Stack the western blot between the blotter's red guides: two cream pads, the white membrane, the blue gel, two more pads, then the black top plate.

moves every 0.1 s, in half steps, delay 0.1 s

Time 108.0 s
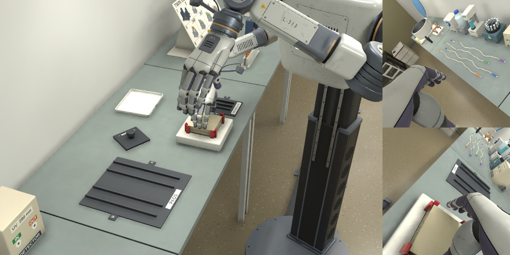C535 R510740601499600497465497406096t516484621i521606624m504609624r487610620l473602604e585681668 L501633466500600500566500575096t515512623i521394624m504394625r487393622l472396602e591617461

Rt499501500
R500496500l499504498
Rl500503498
hold
Rt500499500
R496496501t500509503i500487501m500488501r500489501l500490505
R489490498t500510503
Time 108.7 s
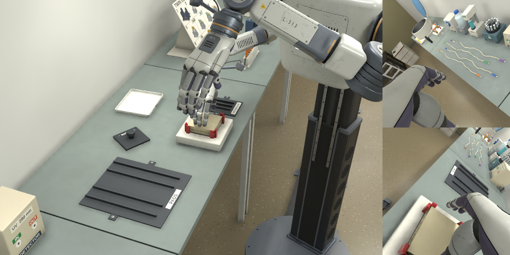C535 R510738601499600497465497406096t515486621i521605624m504609624r487609620l472606601e585680669 L501633466500600500566500575096t515512623i521394624m504394625r487393622l472396602e591617461

R471486499i500487501m500490501r500489501l500490505e473518500
R446486497t500507501i500490500m500487501r500487500l500488503e457544485
R419490497t500513500i500489500m500488500r500487500l500494501e433560479
R398494494i500490500m500488500r500488500l500494501e406556483
R386496494502502500500t500510500i500497500m500495500r500495500l500497500
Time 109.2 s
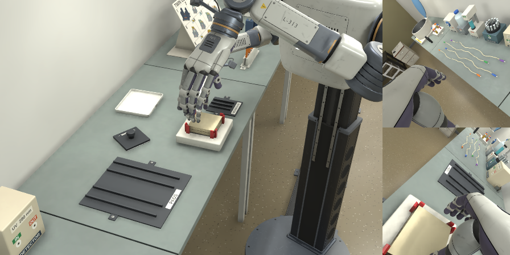C535 R501735601499600497465496406073t515500625i521586626m504589626r488589621l473586609e577686667 L501633466500600500566500575096t515512623i521394624m504394625r487393622l472396602e591617461

R381498493t500504500i500498500m500495500r500495500
R381498493502502500500t500504500m500496500
R381500493502502500500t500504500
R381500493t500504500
R381504493504502499500t500503500i500498500m500498500
